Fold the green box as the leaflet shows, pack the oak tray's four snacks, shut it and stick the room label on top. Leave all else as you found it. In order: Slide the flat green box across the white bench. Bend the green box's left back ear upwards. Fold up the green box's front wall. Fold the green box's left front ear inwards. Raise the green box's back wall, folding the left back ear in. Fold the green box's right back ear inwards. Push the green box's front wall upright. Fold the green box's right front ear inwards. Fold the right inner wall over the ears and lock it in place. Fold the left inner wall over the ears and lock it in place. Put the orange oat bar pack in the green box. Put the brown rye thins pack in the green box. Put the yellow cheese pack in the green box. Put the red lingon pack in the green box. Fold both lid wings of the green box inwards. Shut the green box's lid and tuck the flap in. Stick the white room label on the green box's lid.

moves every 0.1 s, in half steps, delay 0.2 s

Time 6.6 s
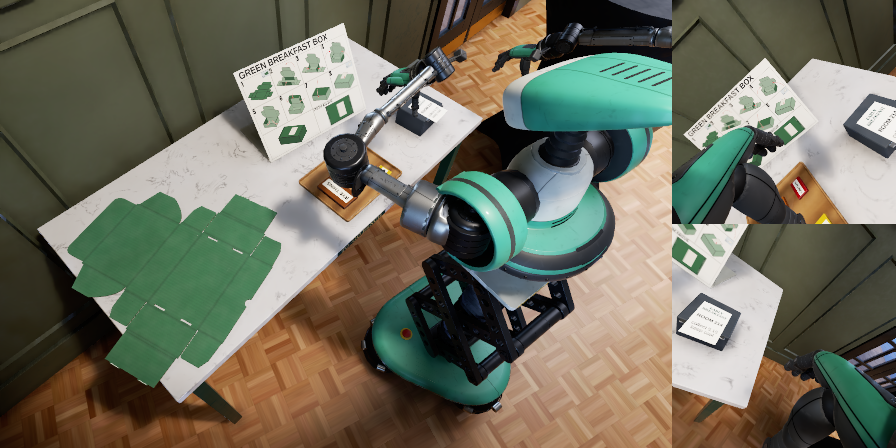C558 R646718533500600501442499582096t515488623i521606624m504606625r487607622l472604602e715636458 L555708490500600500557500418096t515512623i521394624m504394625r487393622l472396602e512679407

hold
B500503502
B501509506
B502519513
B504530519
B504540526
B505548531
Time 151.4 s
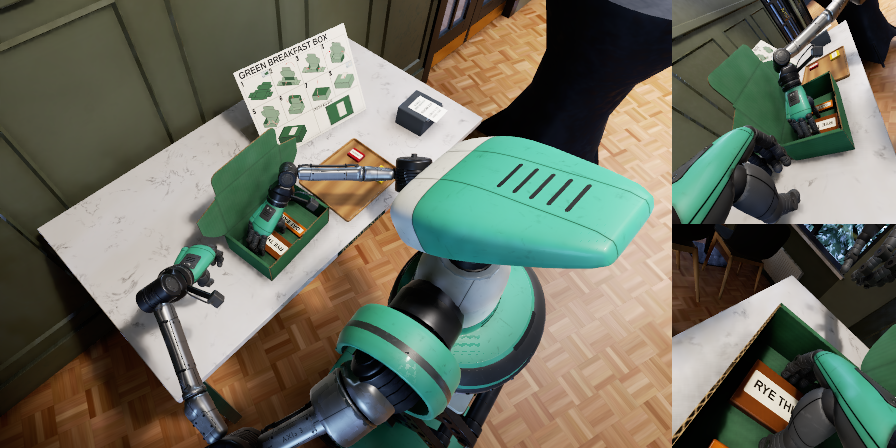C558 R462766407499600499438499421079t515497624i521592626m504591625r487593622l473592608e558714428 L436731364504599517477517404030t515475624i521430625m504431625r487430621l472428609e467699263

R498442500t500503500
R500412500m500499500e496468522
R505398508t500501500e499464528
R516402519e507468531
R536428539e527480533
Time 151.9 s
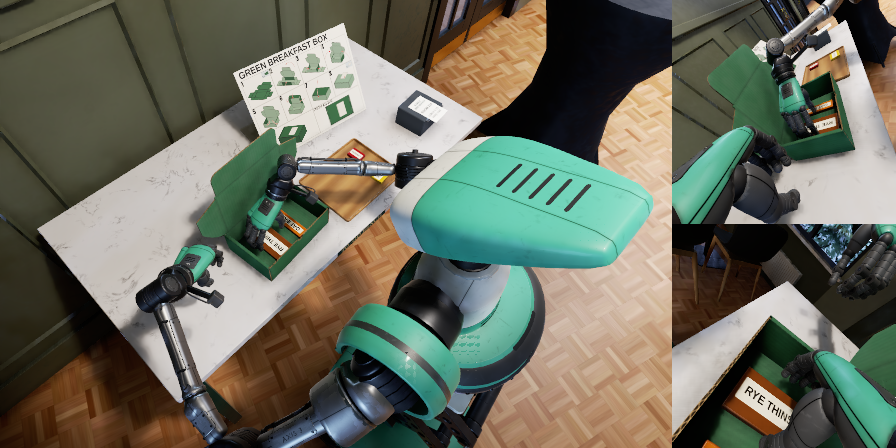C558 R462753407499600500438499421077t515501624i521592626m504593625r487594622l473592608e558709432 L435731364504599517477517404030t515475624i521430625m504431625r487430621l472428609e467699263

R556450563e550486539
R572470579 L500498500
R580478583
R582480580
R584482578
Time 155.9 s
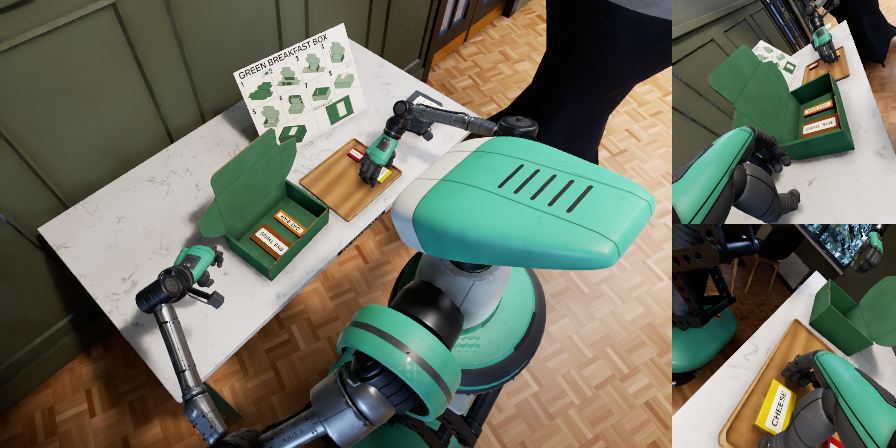C558 R544765470499600499436499423079t515499624i521593626m504593625r487594622l472595607e621696445 L435731364504598517477517404030t515475624i521430625m504431625r487430621l472428609e467699263

R502498500
Ri500496499r500496500
R500498500t500506500i500494500m500495500r500496500l500495501
R500498500t500506500i500493500m500495500r500496500l500493501
Ri500493500m500495500r500496500
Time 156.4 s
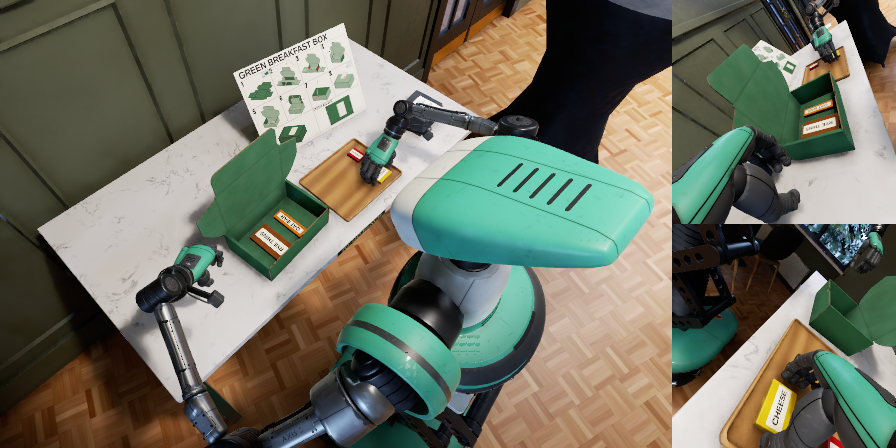C558 R545765471499600499436499423069t515504624i521588625m504588625r487590622l473590609e621695445 L435731364504599517477517404030t515475624i521430625m504431625r487430621l472428609e467699263

Rt500505500i500494500m500495500r500495500l500495500
Rt500505500i500494500m500495500r500495500l500496500
Rt500500501i500500501m500495500r500495500l500496500
Rt500502500i500499500m500501500r500494500l500496500
Rt500507500i500497500m500501500r500494500
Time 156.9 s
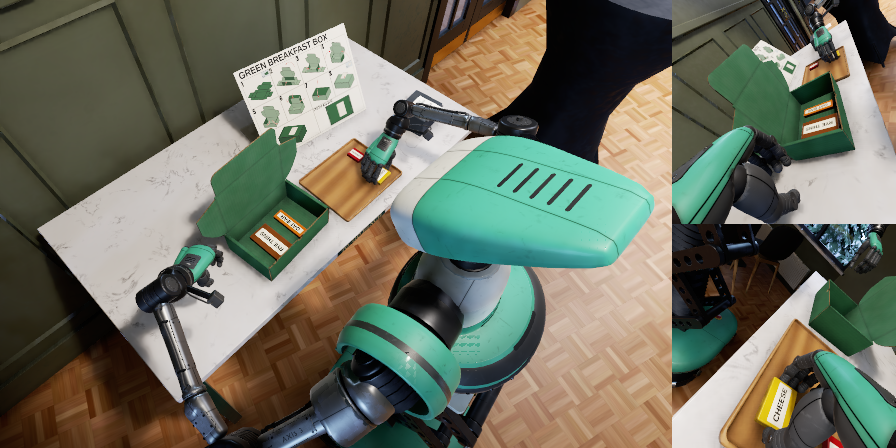C558 R544765471499600499436499423058t515508624i521581625m504581625r487582622l473581609e621695445 L435731364504599517477517404030t515475624i521430625m504431625r487430621l472428609e467699263

R500498500t500512499i500495500m500499500
R500488500t500510500r500498499
R500472500i500494500m500497500
R500444500
R500426500t501509499
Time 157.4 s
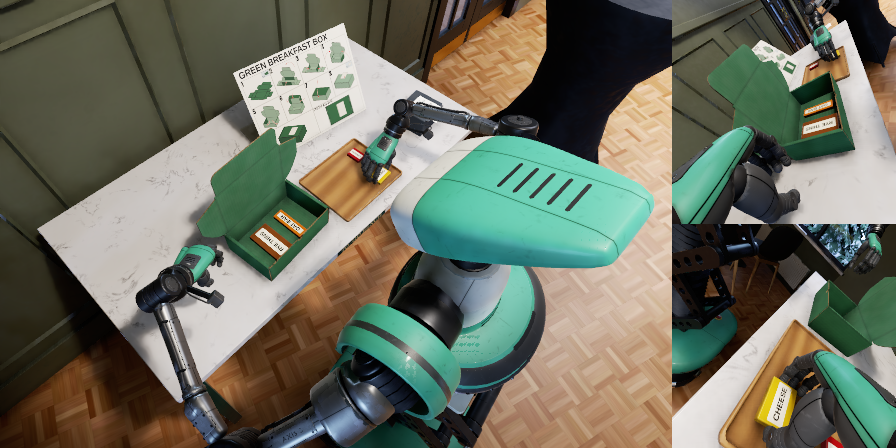C558 R544763471499600499436499423056t515511625i521581626m504582625r487577621l473578609e622694445 L435731364504599517477517404030t515475624i521430625m504431625r487430621l472428609e467699263

R500442502
hold
R500498500
hold
hold
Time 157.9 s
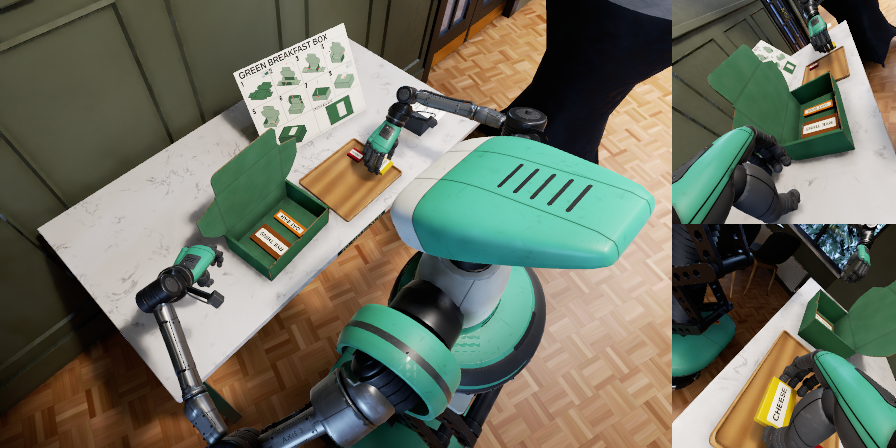C558 R544752470499600499437499423056t515510624i521581626m504582625r487577621l473578609e624690445 L435731364504599517477517404030t515475624i521430625m504431625r487430621l472428609e467699263

hold
R468468485
R437440470
R414430458500498500500
R409442453
R404454445500498500500
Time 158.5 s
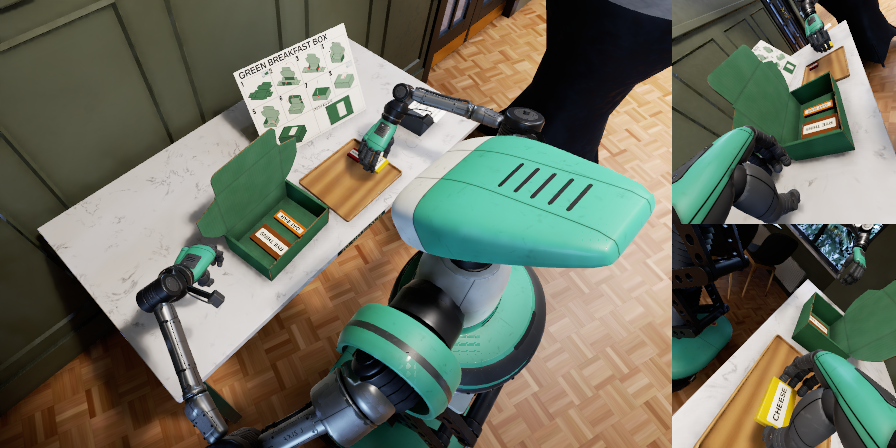C558 R537745467499600499437499423056t515510624i521581626m504582625r487577621l473578609e619692447 L436731364504599517477517404030t515475624i521430625m504431625r487430621l472428609e467699263

R404464439
R405474435
R407480433e426520503
R407488431502498502500
R407494429
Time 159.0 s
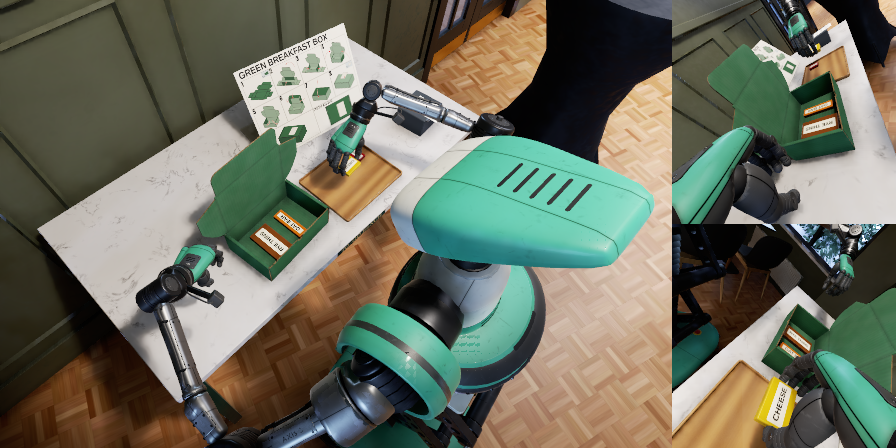C558 R513736452500600499437499422056t515510624i521581626m504582625r487577621l473578609e601700448 L435731364504599517477517404030t515475624i521430625m504431625r487430621l472428609e467699263

R408500427
R412502424
R414506420
R416510418
R418514418
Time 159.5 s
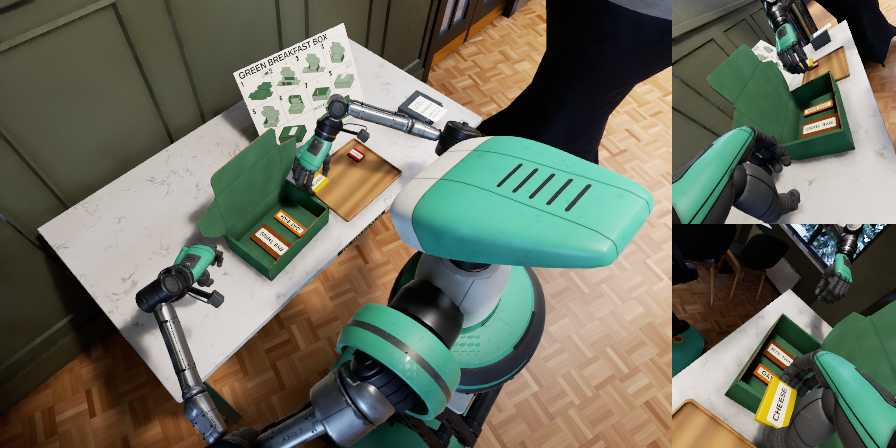C558 R490735434500600499438499421056t515510624i521581626m504582625r487577621l473578609e580704445 L435731364504599517477517404030t515475624i521430625m504431625r487430621l472428609e467699263

R420516417
R423518415500498502500
R428522417t499509499i499494499m500497499r501500501e432502462
R448542439
R470564465
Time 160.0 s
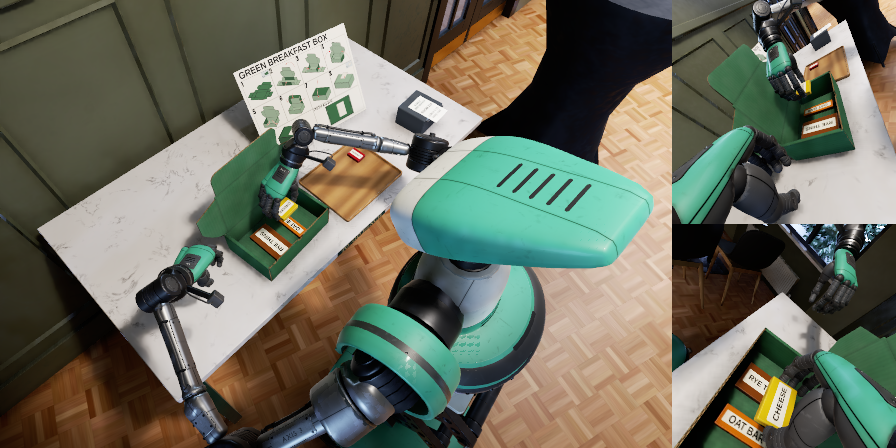C558 R469739413499600499439499421056t515510624i521581626m504582625r487577621l473578609e561707436 L435731364504599517477517404030t515475624i521430625m504431625r487430621l472428609e467699263

R491586487
R500588496
R502570500t501509500r500499500
R502546500
R500528500
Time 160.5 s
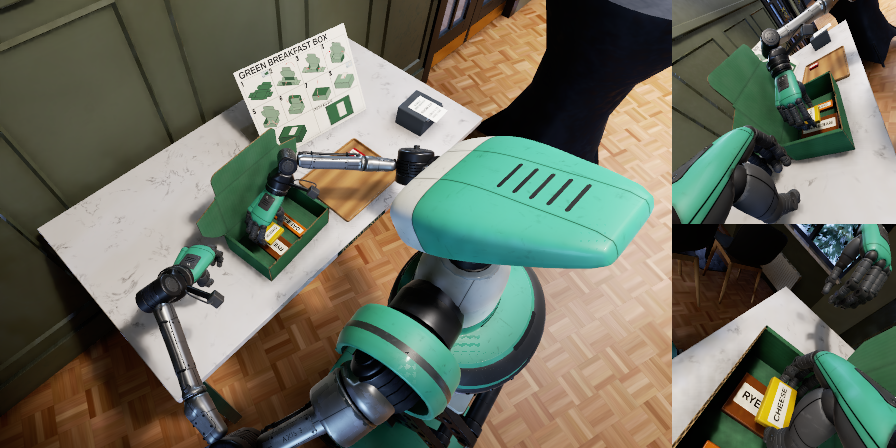C558 R463757407499600499439499421056t514510624i521581625m504582625r487578622l473578609e559712430 L435731364504599517477517404030t515475624i521430625m504431625r487430621l472428609e467699263

R502524500
hold
hold
R500504502
hold
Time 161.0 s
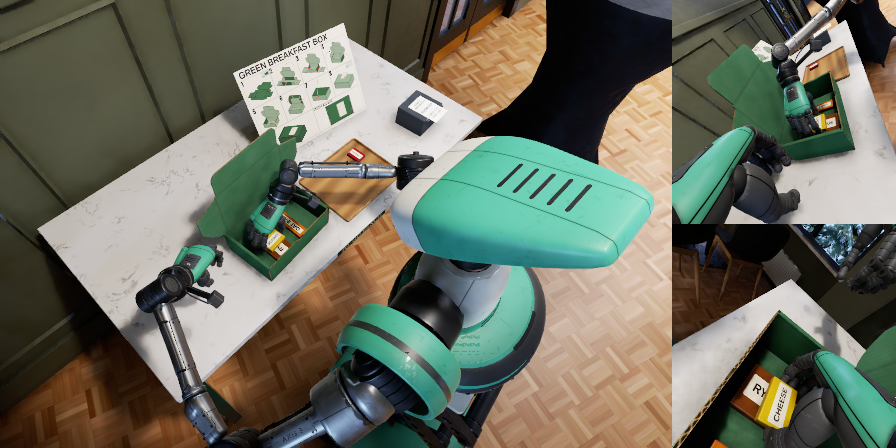C558 R463763407499600499439499421056t515510624i521581625m504581625r487577622l473578609e559714429 L435731364504599517477517404030t515475624i521430625m504431625r487430621l472428609e467699263

hold
Rt501505500i500498500m500499500
Rt499500500i500499500m500500501
Rt500499500i500501500m500501500r500501500l500501500
Rt500498500i500502500m500502500r500502500l500502500
Rt500498500i500502500m500502500r500503500l500503500
R502500500t500497500i500503500m500503500r500504500l500504500
Rt500495500i500509500m500508500r500511500l500511499
Ri500510500m500508500r500511500l500511499
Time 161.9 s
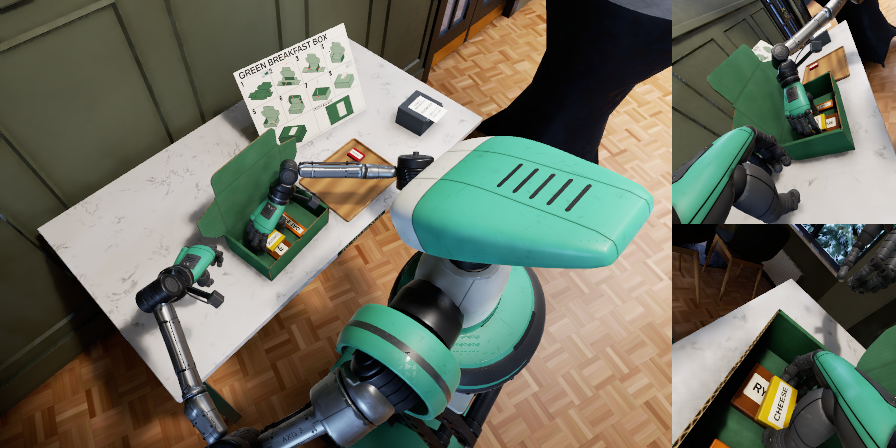C558 R463764407499600499439499421061t515507624i521583625m504584625r487579622l473581609e559714429 L435731364504599517477517404030t515475624i521430625m504431625r487430621l472428609e467699263

Rm500504500
Ri500501500
R500490500i500498500
R500472500
R500444500
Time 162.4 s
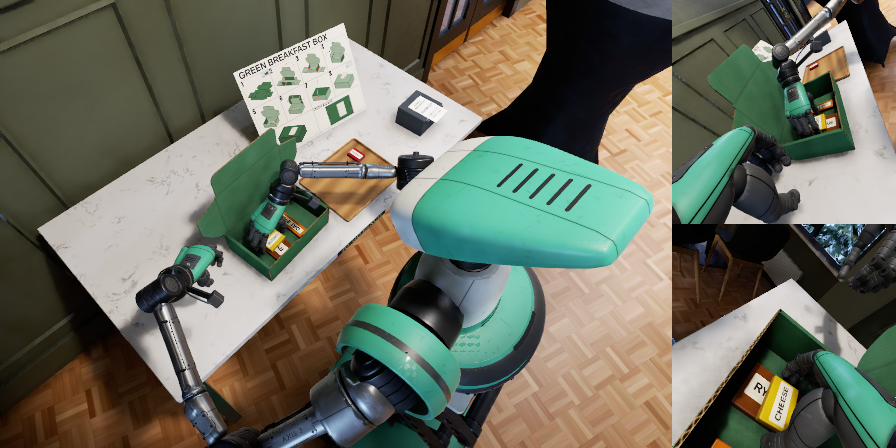C558 R463764407499600499439499421073t515503624i521592625m504591625r487591622l473592608e559714429 L435731364504599517477517404030t515475624i521430625m504431625r487430621l472428609e467699263

R500414500
R509406511
R523416528
R543440550e534476539
R557458569
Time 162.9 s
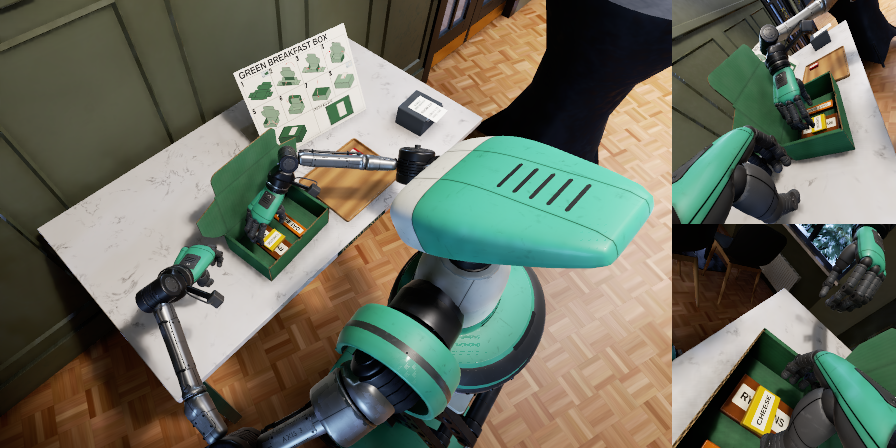C558 R464747408499600500439499421073t515503624i521590625m504590625r487591622l473592608e560709434 L435731364504598517477517404030t515475624i521430625m504431625r487430621l472428609e467699263

R568472582500502498500
R573480585
R573482585
R573484585498502500500
R571486588
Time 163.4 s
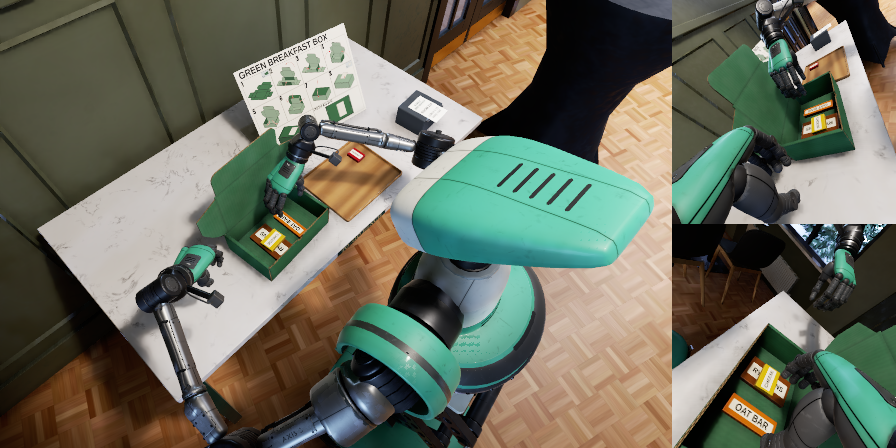C558 R480737426499600500438499422073t515503624i521590625m504590625r487591622l473592608e575705443 L435731364504598517477517404030t515475624i521430625m504431625r487430621l472428609e467699263

R571490588
R569494590500502498500
R567498590
R565502592500502498500e543478512
R563506592e537478510
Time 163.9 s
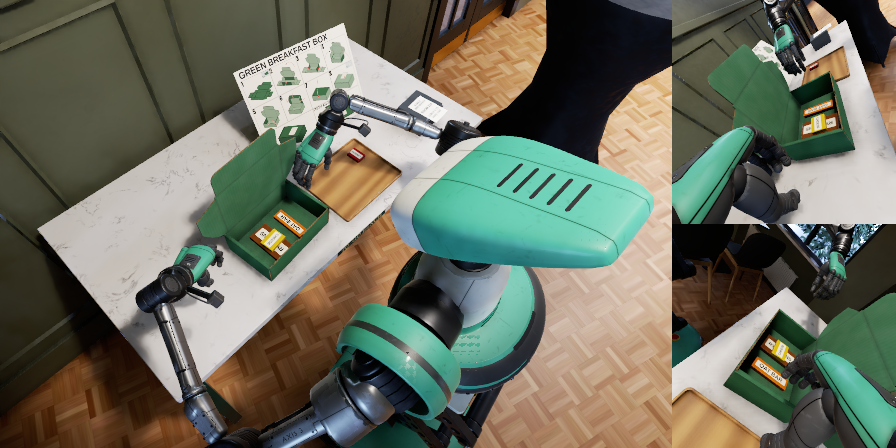C558 R498735448498600499437498423073t515503624i521590625m504590625r487591622l473592608e590702448 L435731364504598517477517404030t515475624i521430625m504431625r487430621l472428609e467699263

R561510594500504500500
R560516595
R559522593500502498500
R557530591500502498500
R553540587
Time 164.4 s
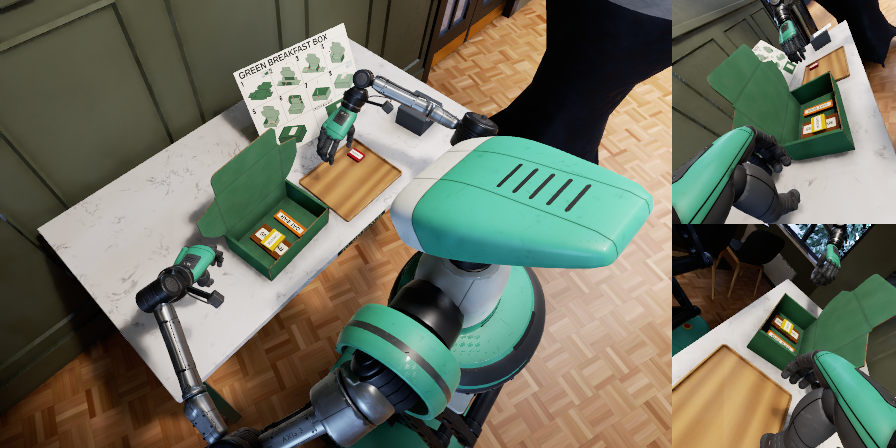C558 R514737472498600498435497424073t515503624i521590625m504590625r487591622l473592608e597698449 L435731364504599517477517404030t515475624i521430625m504431625r487430621l472428609e467699263

R552552583502504500500
R540546562
R521524532
hold
hold
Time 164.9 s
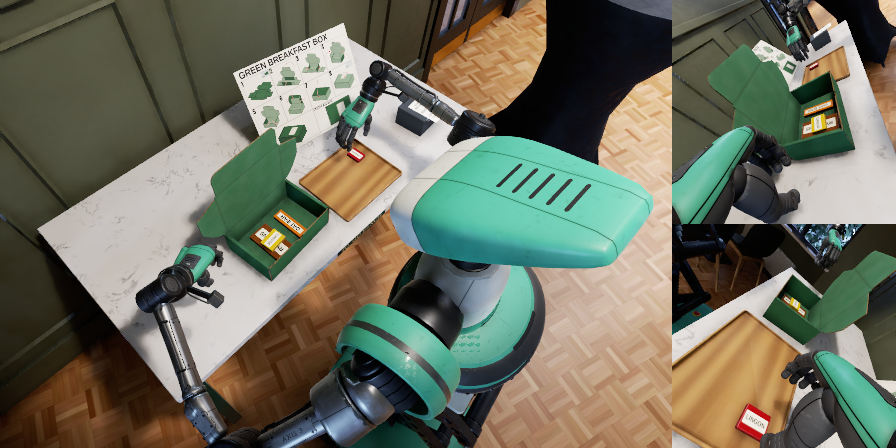C558 R526747491498600498433497426073t515503624i521590625m504590625r487591622l473592608e593697450 L435731364504599517477517404030t515475624i521430625m504431625r487430621l472428609e467699263

hold
R500526502t500503500i500496500m500497500r500498499l500498501
R500550504t500505500i500494500m500495500r500496499l500496501
R498566502500498500500t500505500i500494500m500495500r500496500l500496501
R498560502500498500500t500505500i500496500m500495500r500495500l500496500
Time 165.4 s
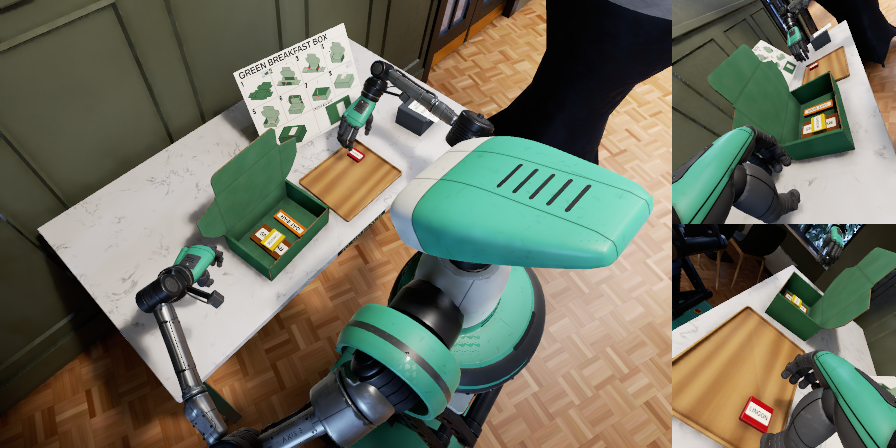C558 R526751491498600499433498426070t515504624i521588625m504589625r487590622l473591609e592699449 L435731364504599517477517404030t515475624i521430625m504431625r487430621l472428609e467699263

R500546500t500502500m500499500l499499499
R500528500t500507500i500496500m500498500l499501499
R500518500t500501500i500499500m499500500l499503498
R500516500t500505500i500497500m500498500l499503498
R500518500t500499500i500501500m500499500
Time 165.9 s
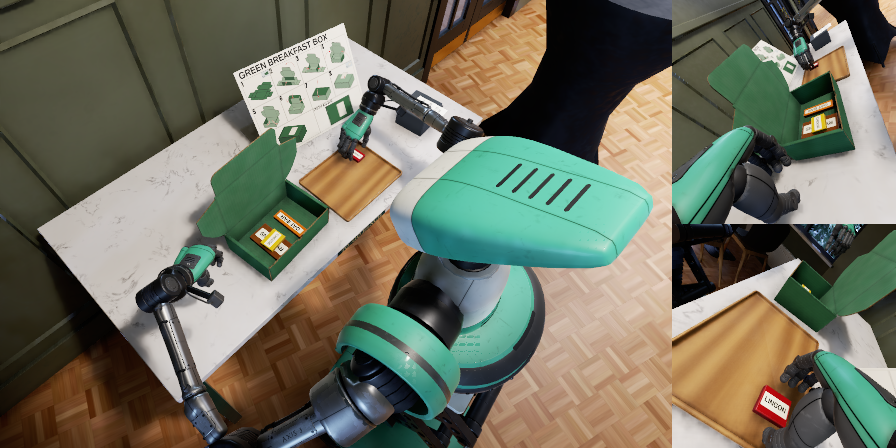C558 R526762492498600499434498425057t515511624i521582625m504584625r487584621l473582611e587701448 L435731364504599517477517404030t515475624i521430625m504431625r487430621l472428609e467699263

R500518500
R500510500
hold
hold
Rt499498500
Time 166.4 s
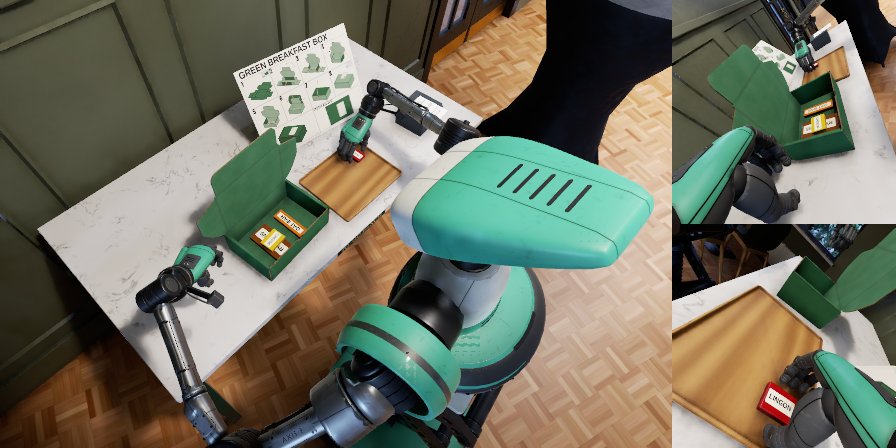C558 R526765492498600499434498425056t515512624i521582625m504583625r487584621l473582611e586702447 L435731364504598517477517404030t515475624i521430625m504431625r487430621l472428609e467699263

hold
R502504500t499505500i500495500m500495500r500495500l499504498
R502500500l499504498
R502498500t500505500i500495500m500495500r500495500l499504498
Rt500505500i500495500m500495500r500495500l499504498
R500498500t500504500i500495500m500495500r500495500l499504498
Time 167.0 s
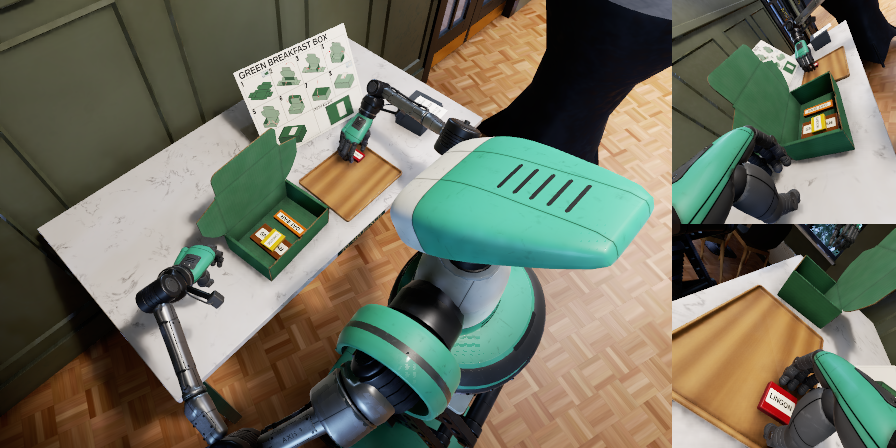C558 R526765492499600499434499425048t515515624i521577625m504578625r487579621l473582611e586702447 L435731364504599517477517404030t515475624i521430625m504431625r487430621l472428609e467699263

Rt500504500i500495500m500495500r500495500l499505498
Rt500504500i500496500m500495500r500495500l499508498
Rt500504500i500496500m500495500r500495500
Rt500504500i500496500m500495500r500495500
Rt500499500i501500500m499500500r500495500
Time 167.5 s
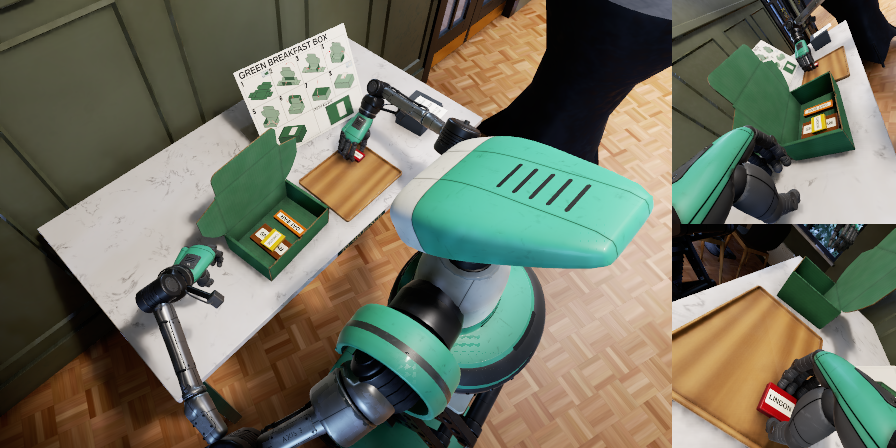C558 R526765492498600499434498425036t515520624i521571625m504571625r487571621l472588610e586702447 L435731364504599517477517404030t515475624i521430625m504431625r487430621l472428609e467699263

Rt500504499i500499499m500500499r500496500
Rt500510498i500497499m500499499r500499500
R500494500t500509498r500499500
R500482500t500507499r501498499
R500458500t500505500
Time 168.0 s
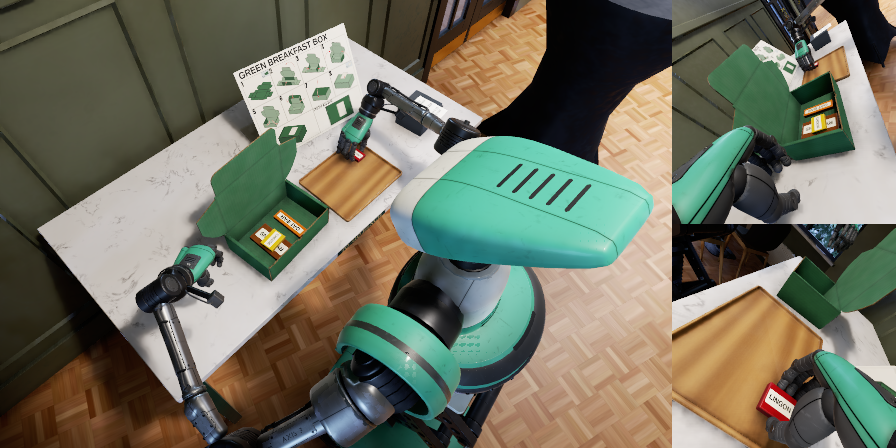C558 R526765492498600499434498425034t516521624i521570625m504570625r487569622l472590609e586702447 L435731364504599517477517404030t515475624i521430625m504431625r487430621l472428609e467699263

R500432500e525476512
R502432500t499506499r500499500
R502460500t499508499i500496500m500498500
R500490498
Rr500498499
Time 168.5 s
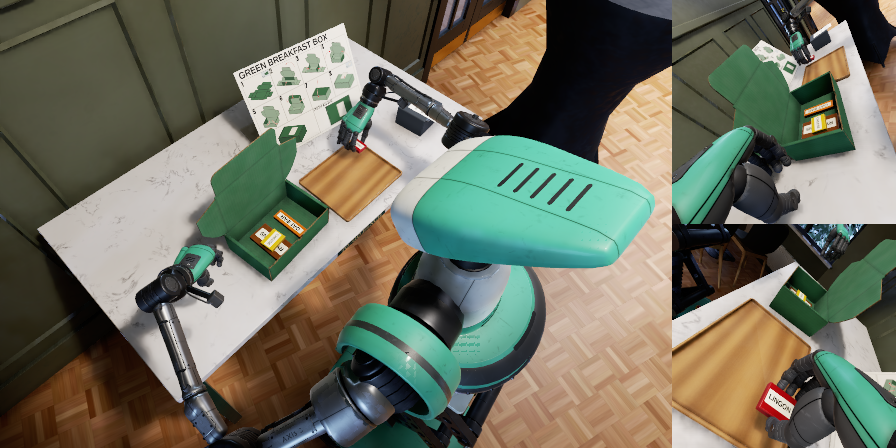C558 R526753492498600499434498425035t516520624i521570625m504570625r488569622l472590609e591698449 L436731364504599517477517404030t515475624i521430625m504431625r487430621l472428609e467699263

Ri500495499m500497499
hold
Rt500508498r500499500
R491482487
R474454460500498500500
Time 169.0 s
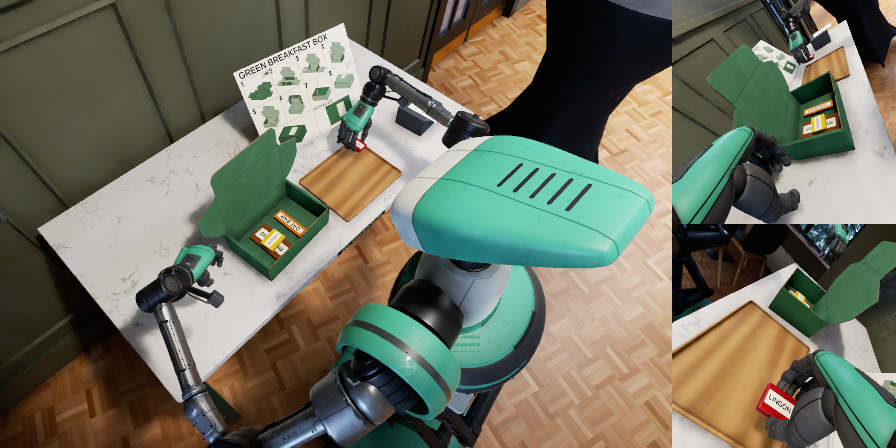C558 R526753492498600499434498425034t515520625i521569625m504569625r487568621l472590609e591698449 L435731364504599517477517404030t515475624i521430625m504431625r487430621l472428609e467699263

R460436436
R452438420500498500500
R447448415
R445460411498498500500
R441470409498498500500
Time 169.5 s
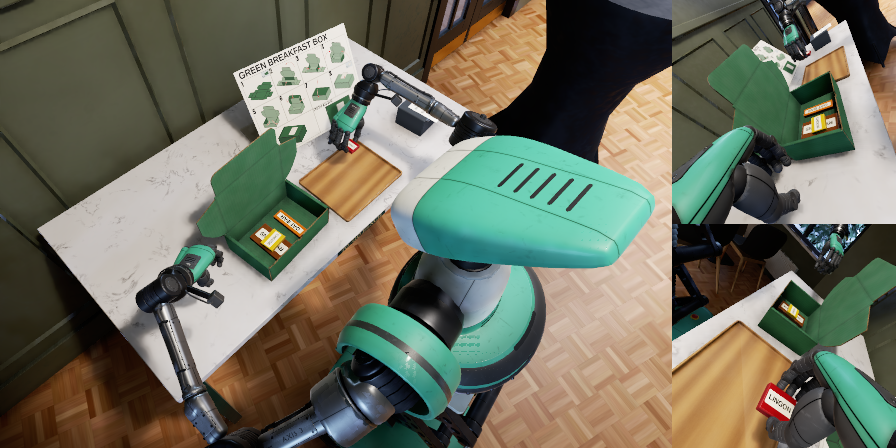C558 R516740477499600499435499424034t515520624i521569625m504569625r487569621l472590609e596698449 L435731364504599517477517404030t515475624i521430625m504431625r487430621l472428609e467699263

R439478408e484506498
R439484406500496500500
R439490408
R435496408
R433502410498498502500
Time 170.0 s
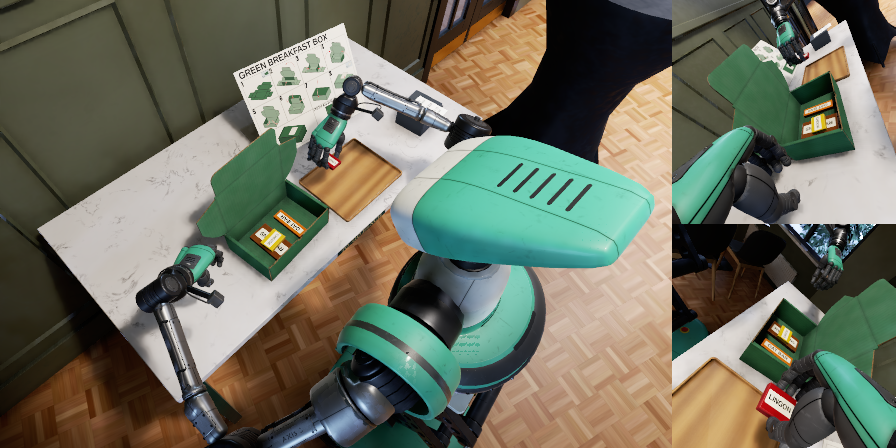C558 R501735453499600499437499422034t515520624i521569625m504569625r487569621l472590609e590700448 L435731364504599517477517404030t515475624i521430625m504431625r487430621l472428609e467699263

R431506410
R431512412500498502500
R431518414
R432528418500498500500
R443544435
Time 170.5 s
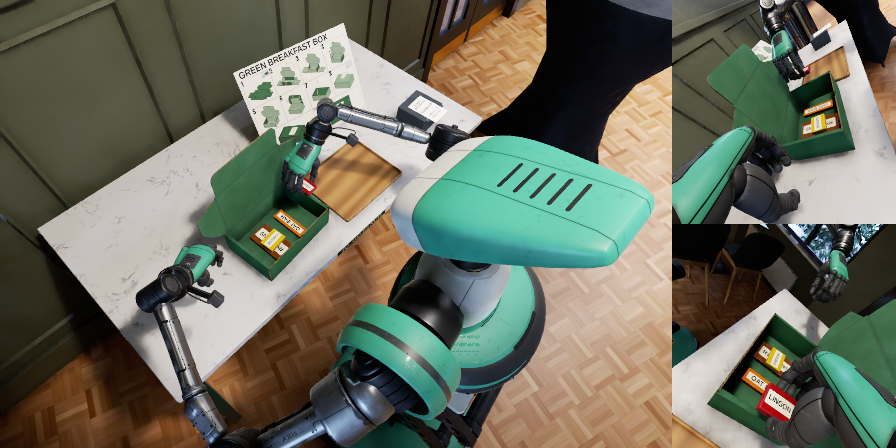C558 R483737431499600499438498422034t515520624i521569625m504569625r487569621l472590609e577705444 L435731364504599517477517404030t515475624i521430625m504431625r487430621l472428609e467699263

R468564465e476518480
R491582489500500502500e501522486
R502590500
R504578502
R502552502
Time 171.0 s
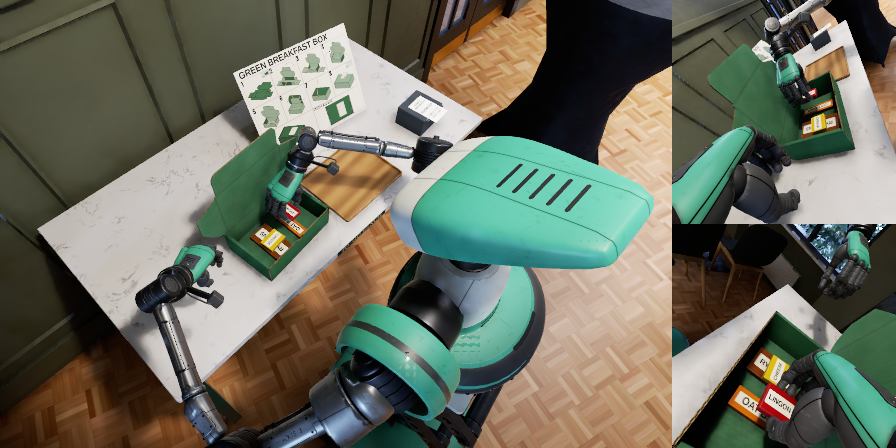C558 R475754423499600498438498421034t515520624i521569625m504569625r487569621l472590609e570711438 L435731364504599517477517404030t515475624i521430625m504431625r487430621l472428609e467699263

R500530500
R500522498
R500516500
R500508500
hold
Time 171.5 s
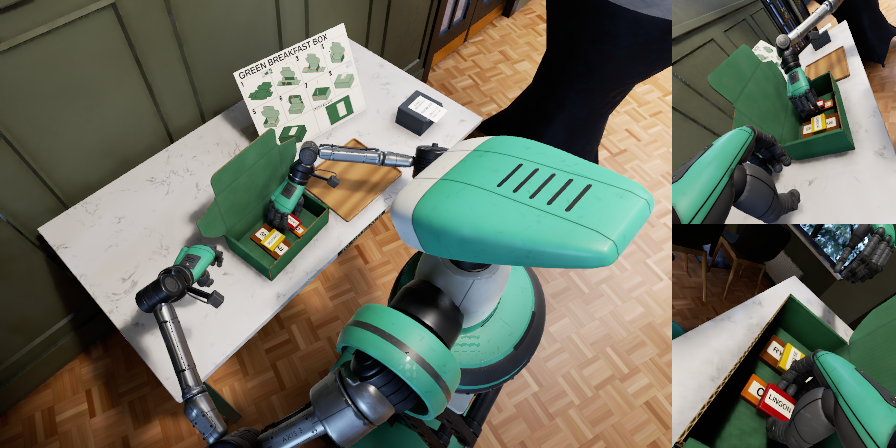C558 R475763423499600498438498421034t515520624i521569625m504569625r487569621l472590609e571713436 L435731364504599517477517404030t515475624i521430625m504431625r487430621l472428609e467699263

hold
Rt500506500i500497500m500499500 L493492509503488490500
R502502502t500502500i500499500r500499500 L487482515506476481500
R502486502t500499500i500501500m500501500r500501500 L484476520508470477500e496496502
R502464500i500501500m500501500r500502500l500501499 L484476520508470479500
R502426500t500498500i500502500m500502500r500503500l500502499 L484476520508468479500
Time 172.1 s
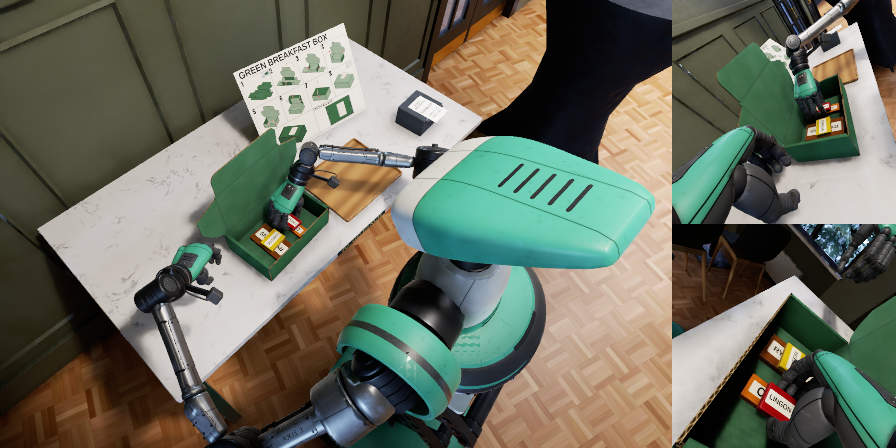C558 R476763423498600499438498421035t515520624i521570626m504569625r487569622l472590609e571713436 L434729366510597520489521403030t515475624i521430625m504431625r487430621l472428609e467699263

R502400502500502500500t500498500i500503500m500503500r500503500l500504499 L486476519508468477500
R507394507500508500500t500495500i500507500m500508500r500507500l499507497 L486476519508468477500
R515410511498514502500i500507500r500509500l500506498 L486476519508470477500
R528434523498524504500t500498500r500507500l500502499 L484478520508470479500
R539456532496534504500m500502500l501498501e567486526 L486478519506470479500
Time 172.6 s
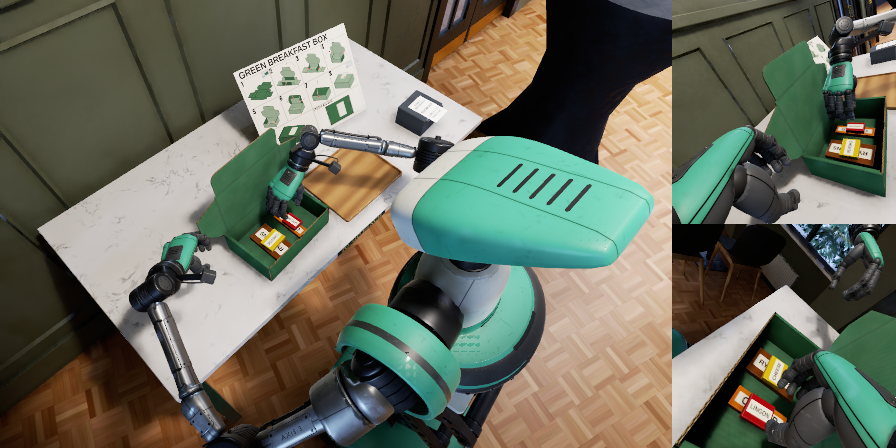C558 R476743423498600499436498423045t515515624i521575626m504575625r487575622l472594607e573708441 L431723372522593530520526406030t515475624i521430625m504431625r487430621l472428609e466699264

R544466538496538504500i500501500l500497501 L488478519506468479500
R544466540495540507500l500496502 L488476519508468477500
R544466540495540507500l500496501 L486478519508468477500
R542464542494540505500l500496501 L486478519508470477500
R539462546494540505500 L486478519508470479500
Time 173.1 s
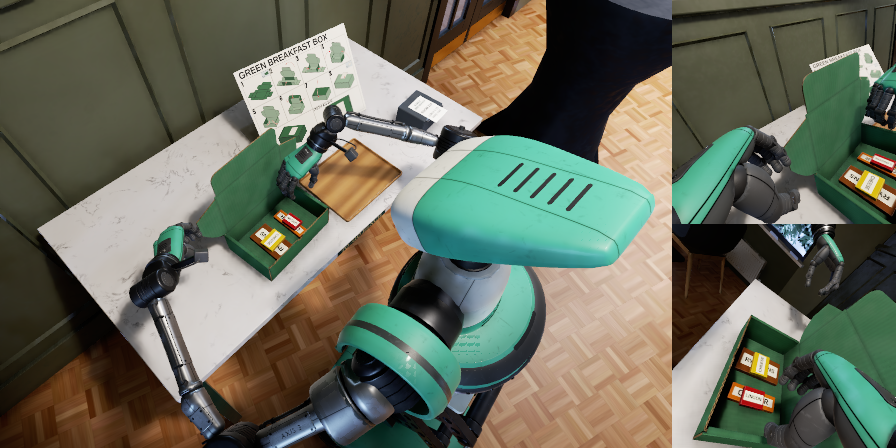C558 R486732432492600497416492446050t515514624i521579626m504579625r487580622l472592608e591704446 L427717377530585543549525416030t515475624i521430625m504431625r487430621l472428609e466699265

R537462549494540505500l500497500 L486478519508468479500
R535462549494540505500l500497500 L486478519508468479500
R533462549492538505500l500497500 L488478519508468477500
R527462550488538505500l500496500 L488478517508470477500
R523462550486538505500 L488480517506470479500
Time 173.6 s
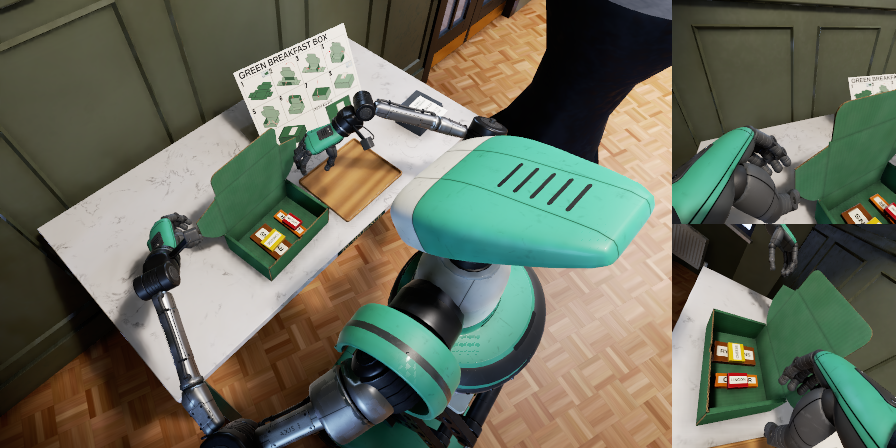C558 R496722443487599496403486479050t515514624i521579626m504579625r487580622l472586609e607698448 L424711383532576557574518435030t515475624i521430625m504431625r487430621l472428609e465698266

R515466549484536506500 L491486511505480485500
R509468547482536506500
R502472544480534506500
R498472540478532506500
R491478535475530509500
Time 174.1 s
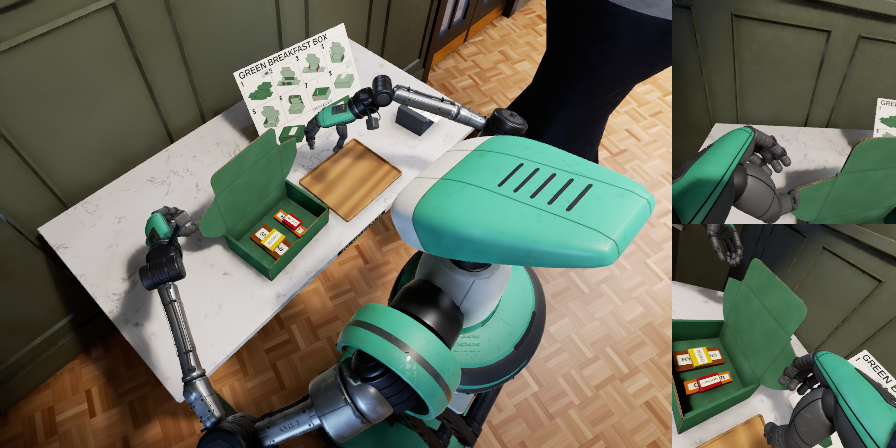C558 R500713455479597488403481513050t515514624i521579626m504579625r487580622l472582609e614693448 L422708386531570565585510448030t515475624i521430625m504431625r487430621l472428609e464699268

R485482532473530509500
R480488526473528509500
R478488520473526511500e490506501
R475492514471524511500e490508501
R473496513469524511500
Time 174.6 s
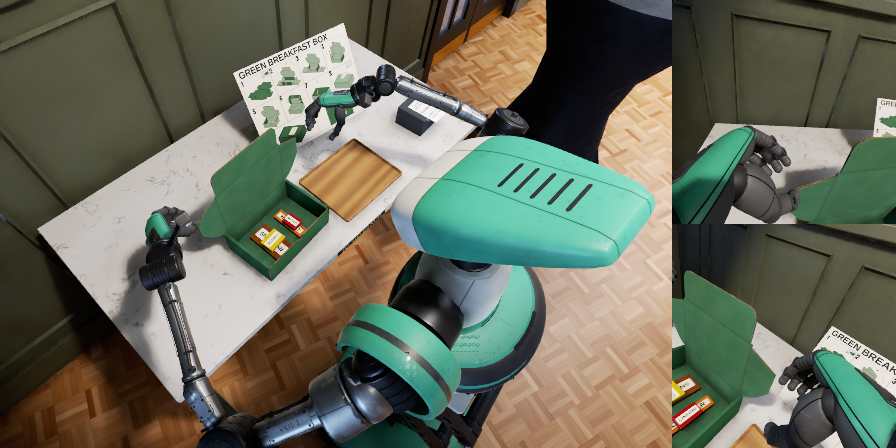C558 R496708463467591473411480541050t515514624i521579626m504579625r487580622l472582609e612694448 L422708386531570565585510448030t515475624i521430625m504431625r487430621l472428609e464699268

R471498511469524511500
R471500509469524511500
R470502505469524511500
R468506501471522511500 L502504504
R465522487483514508500 L510522521e499504510
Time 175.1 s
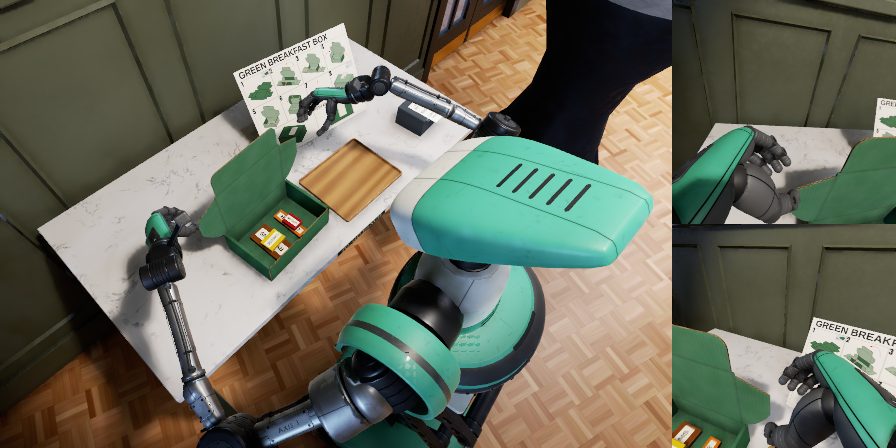C558 R488707465452577459424486563050t515514624i521579626m504579625r487580622l472582609e608699448 L422708386531570565585510448030t515475624i521430625m504431625r487430621l472428609e464699268

R459544472 L520544540
R456554464 L523554550
R458554464 L523554548
R474534476 L515534531
L507514513
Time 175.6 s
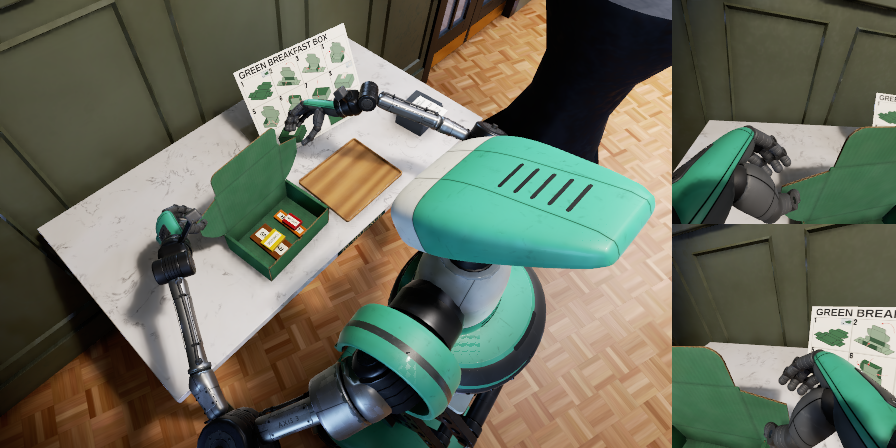C558 R478715460445570455430490571050t515514624i521579626m504579625r487580622l472582609e602706445 L425716394532570565585510448030t515475624i521430625m504431625r487430621l472428609e465703273

R500498498500500502500
hold
hold
hold
R500500502
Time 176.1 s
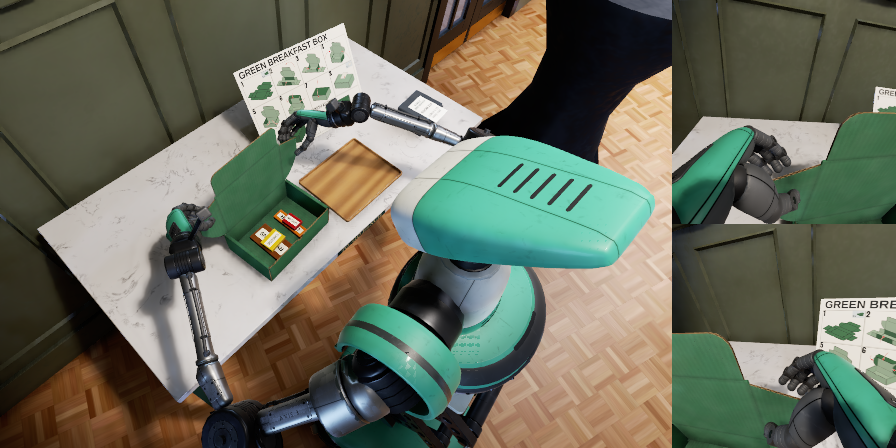C558 R476718458445570455430490571050t515514624i521579626m504579625r487580622l472582609e601707445 L427719396531570565585510448030t515475624i521430625m504431625r487430621l472428609e465704275

R500500502 L498500498
R500500502
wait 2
Rt500505500i500495500m500495500r500495500l500494500 L500498500t500495500i500504500m500505500r500505500l500505500
hold
Ri500494500m500495500r500495500l500494500 Lt500495500m500505500r500505500l500505500
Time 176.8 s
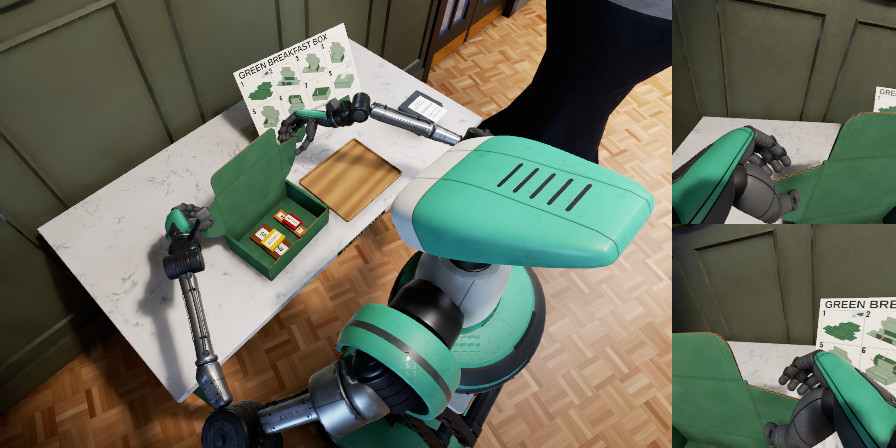C558 R476719458445570455430490571048t515515624i521578626m504578625r487579622l472581609e601707445 L427719396531570565585510448028t515474624i521431625m504432625r487431621l472429609e465704275

Rt500504500i500494500m500495500r500495500l500494500 Lt500496500i500504500m500505500r500505500l500505500
Rt500504500i500494500m500495500r500495500l500494500 Lt500496500i500504500m500505500r500505500l500505500
Ri500494500m500495500r500495500l500495500 Lt500496500i500504500m500505500r500505500l500505500
Rt500504500i500494500m500495500r500495500l500495500 Lt500496500i500504500m500505500r500505500l500505500
Rt500504500i500494500m500495500r500495500l500495500 Lt500496500i500504500m500505500r500505500l500505500
